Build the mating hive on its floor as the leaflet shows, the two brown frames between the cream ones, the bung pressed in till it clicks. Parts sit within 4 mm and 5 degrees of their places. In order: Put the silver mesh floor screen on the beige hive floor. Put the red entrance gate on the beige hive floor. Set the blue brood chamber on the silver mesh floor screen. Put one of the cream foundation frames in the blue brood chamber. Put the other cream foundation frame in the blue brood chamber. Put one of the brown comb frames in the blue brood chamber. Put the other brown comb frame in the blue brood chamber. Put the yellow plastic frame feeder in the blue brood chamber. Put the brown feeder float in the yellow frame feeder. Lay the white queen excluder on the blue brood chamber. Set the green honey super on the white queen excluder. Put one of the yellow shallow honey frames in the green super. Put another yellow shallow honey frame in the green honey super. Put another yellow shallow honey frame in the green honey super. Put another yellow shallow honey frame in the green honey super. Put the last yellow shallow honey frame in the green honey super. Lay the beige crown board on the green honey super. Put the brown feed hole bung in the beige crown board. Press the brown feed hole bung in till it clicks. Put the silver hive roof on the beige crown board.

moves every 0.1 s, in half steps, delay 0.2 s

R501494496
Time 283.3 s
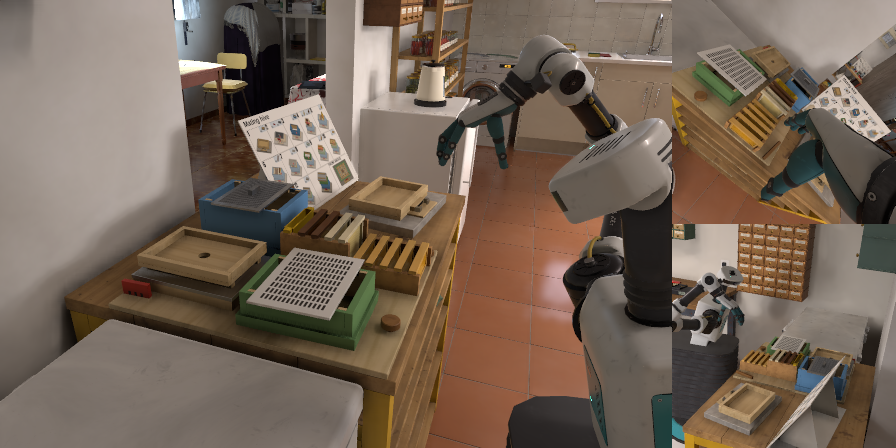C525 R571577493500600500402500518096t515488623i521606624m504606625r487607622l472604602e652585494

hold
Ri501500500r500489501l500498501
Ri502500500m501500500r500458494l502476507
Rm502500500r502436467l506446496
Rm502500500r503447447l507438468
Ri501500500r502475452l504460454
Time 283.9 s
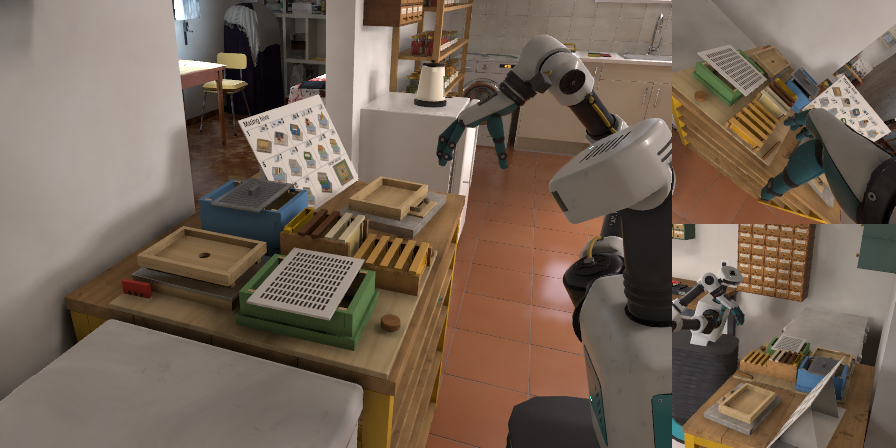C525 R571577493500600500402500518096t515488623i523605624m505606625r488565615l474579609e653584494

hold
Rl501500485
Rr500500498l501500497
R503492497l501500498e492506509
R503484497e494500509
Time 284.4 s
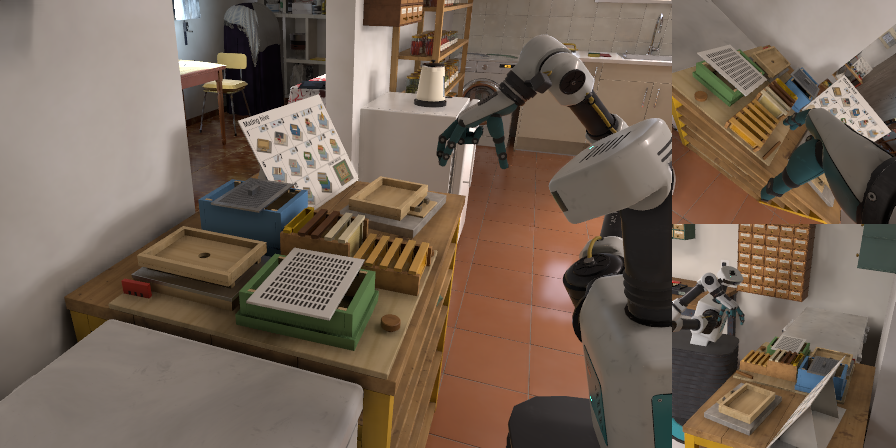C525 R571577493500600500402500518096t515488623i524605624m506606625r490540567l479539563e653584494

R505472497l500500498e496488509
R505460495502500502500l500500498e498476510
R503452495e500462508
R501446496e511444498
R501438496e524422483
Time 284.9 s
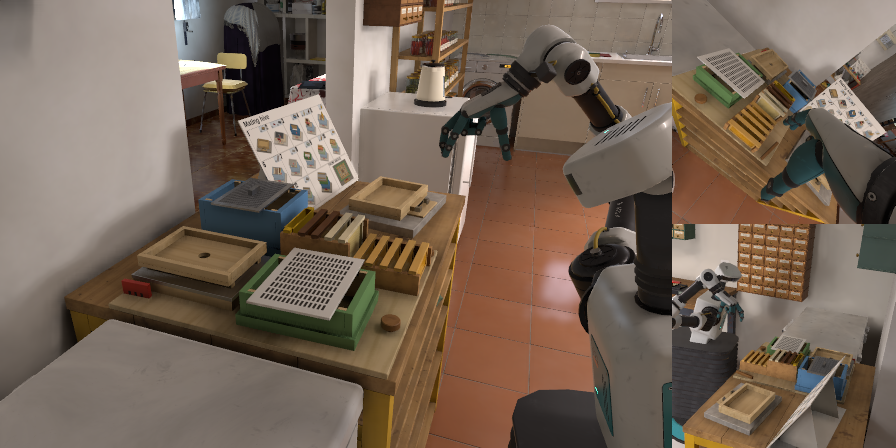C525 R572569493499600500402499518096t515488623i524605624m506606625r490540567l478539560e654578494

R501442496e516434491
R501446496e508446502
R498450498e502458509
R498452498e502456509
R499452496e503454505
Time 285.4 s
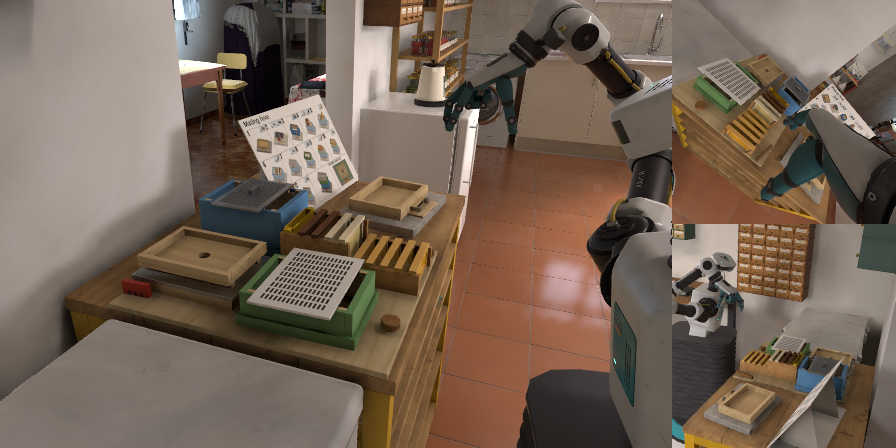C525 R573557493499600500402499518096t515488623i524605624m506606625r490540567l478539560e659559490

R499454496e503458507
R498454498e500460508
R497454497e501456506
R497454497e501456504
R497452497e504452501
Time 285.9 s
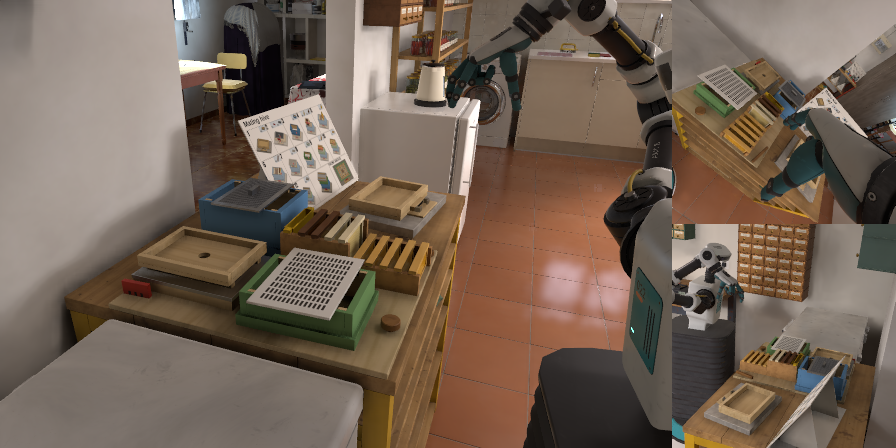C525 R573546493499600500402499518096t515488623i524605624m506606625r490540567l478539560e661546490

R497454497e501456504
R497452497e503454503
R497452497e503454503
R497454497e502454502
R497456497e502456502
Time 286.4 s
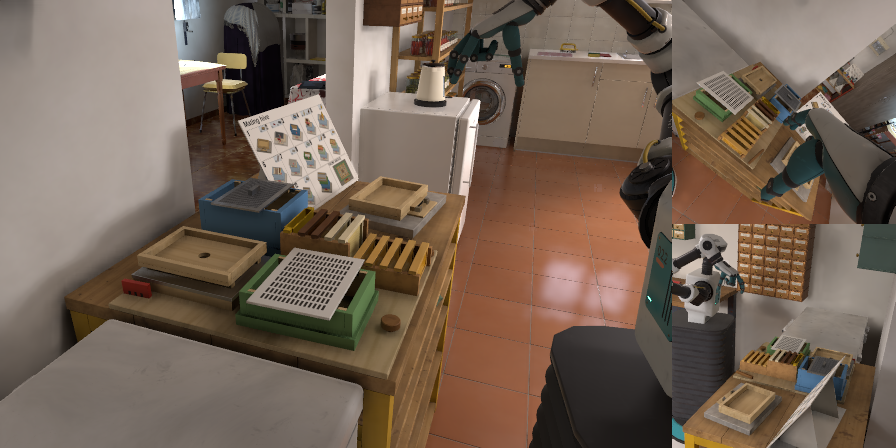C525 R572535493499600500402499518096t515488623i524605624m506606625r490540567l478539560e664531489

R497456497e502458502
R497456497e502456502
R497460495e499464506
R497460497e499462504
R495462497e498466508
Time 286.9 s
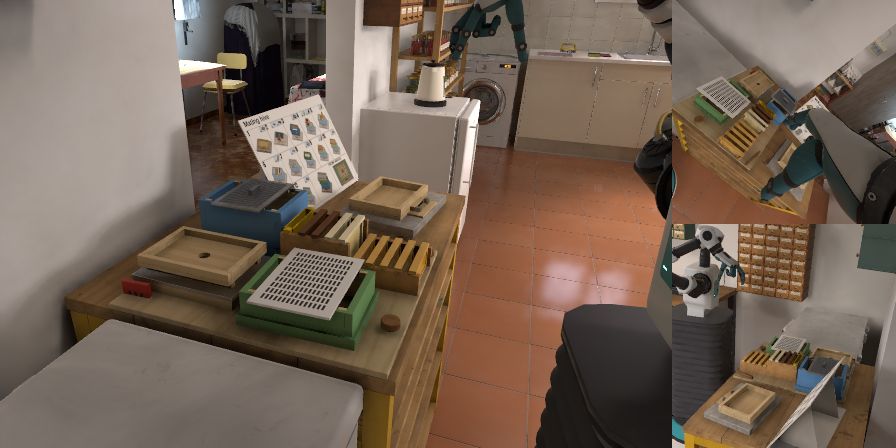C525 R572525493499600500402499518096t515488623i524605624m506606625r490540567l478539560e665518487

R495462497500500498500e496466509
R495466497e489484524
R497474497e488496526
R495486497e492504517
hold
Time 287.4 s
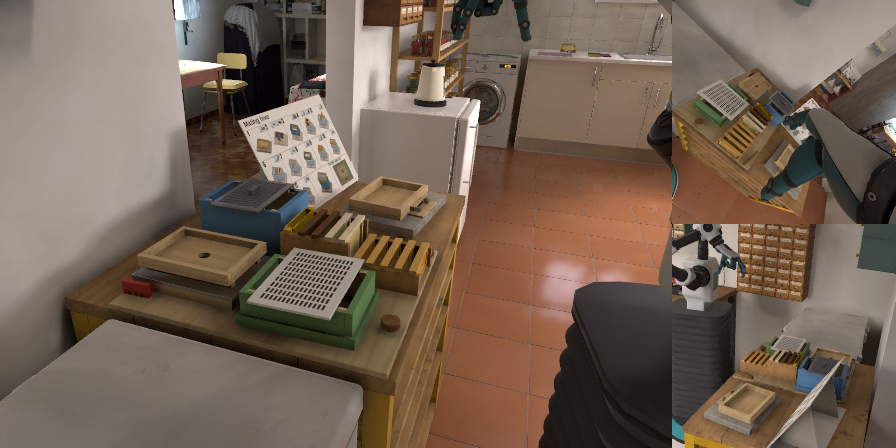C525 R572517493500600500402500518096t515488623i524605624m506606625r490540567l478539560e665509489

R497496497
hold
hold
hold
hold
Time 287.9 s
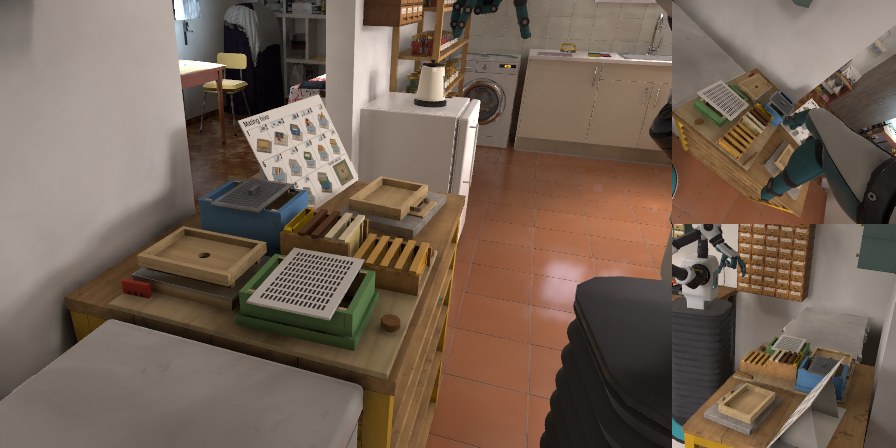C525 R572517493500600500402500518096t515488623i524605624m506606625r490540567l478539560e665509489

R494496501
R488500508500502500500
R478506516500504500500
R468514526500506502500
R458522534502508502500
R450532542502510502500
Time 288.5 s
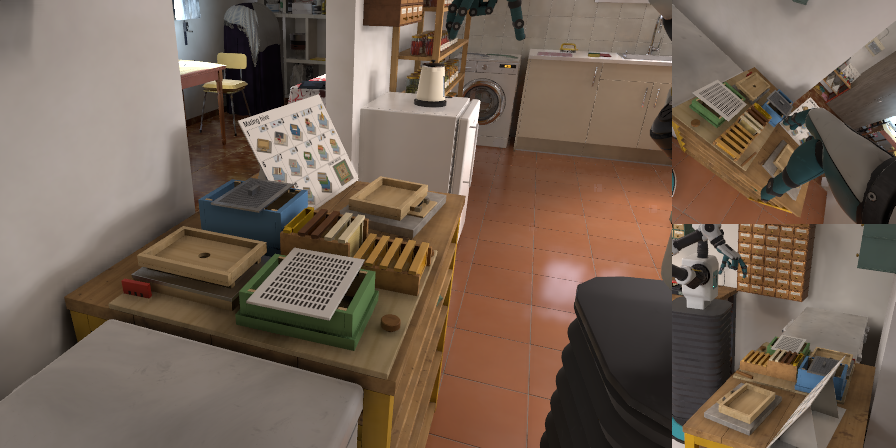C525 R568519496500600500402499521096t515488623i524605624m506606625r490540567l478539560e661511492

R444540549502514502500
R440550553502516502500
R437560556502518502500
R435572556500520502500
R437582556500522502500
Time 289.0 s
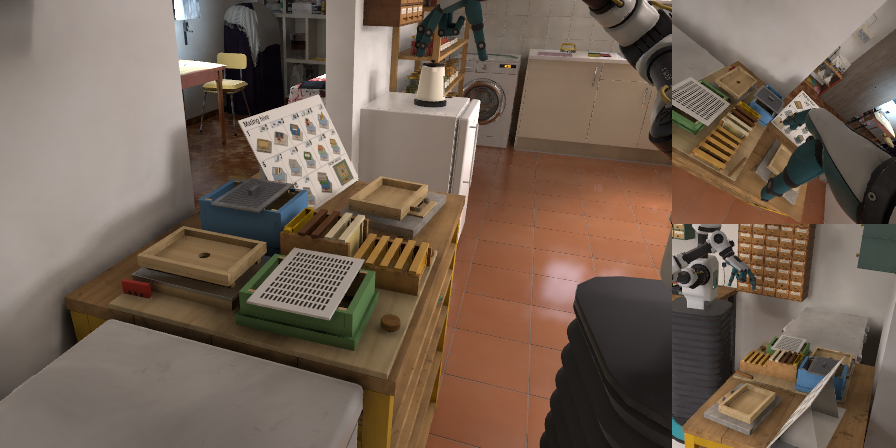C525 R555531510498600501405498532096t515488623i524605624m506606625r490540567l478539560e648525501

R442590553500524502500
R445598547500524500500e446598511
R452604541500526500500e453592502
R462604535502526500500e456592495
R470602526500524498500e465592490
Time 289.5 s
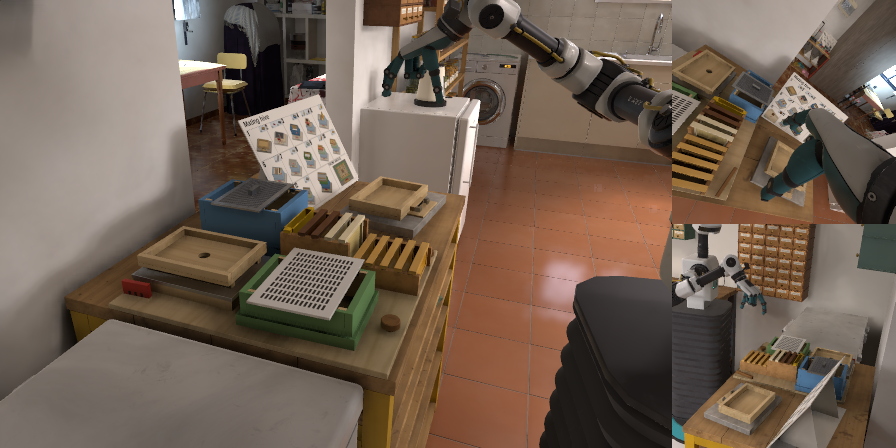C525 R541556524497600499414498551096t515488623i524605624m506606625r490540567l478539560e634548506

R477598522500522498500e470582485
R484588515500522498500
R492580509501518496500
R495564505503516497500
R498550502502512498500
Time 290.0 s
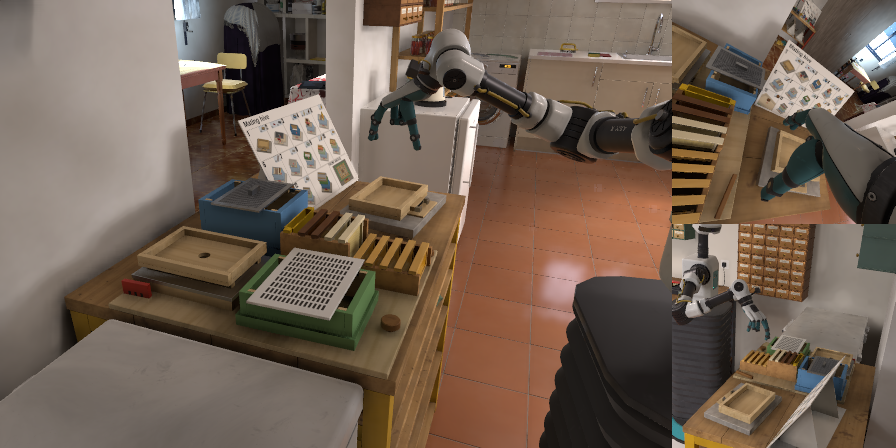C525 R536581529499600499426500567096t515488623i524605624m506606625r490540567l478539560e627569502

R500532500500508498500
R502514498
hold
hold
hold
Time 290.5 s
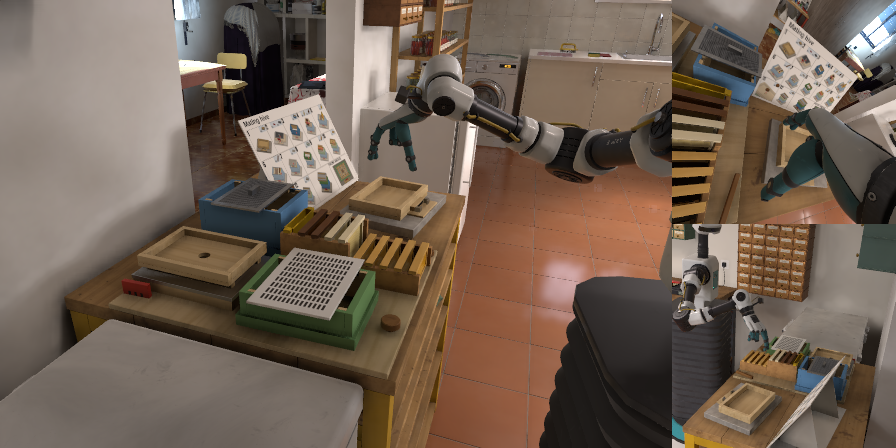C525 R536589530500600500430500572096t515488623i524605624m506606625r490540567l478539560e625575500

hold
hold
R499492496
hold
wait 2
B500498502
